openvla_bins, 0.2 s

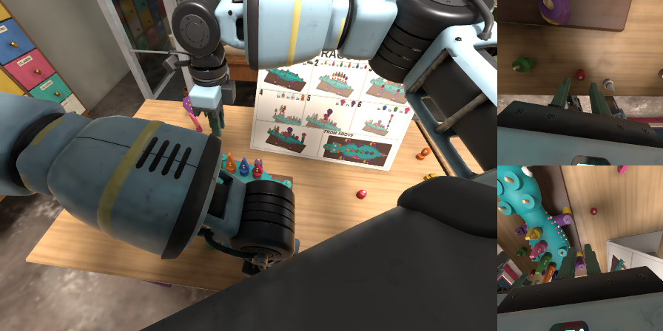R -72 -91 462, 1 60 80, 18 -79 59, 18. L 20 188 386, 1 61 79, 94 25 -21, 36. Base. Camera 472, 0 -60 -80

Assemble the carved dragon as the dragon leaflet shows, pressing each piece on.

128 128 128 128 128 128 42 129 129 130 128 128 128 83 128 128 128
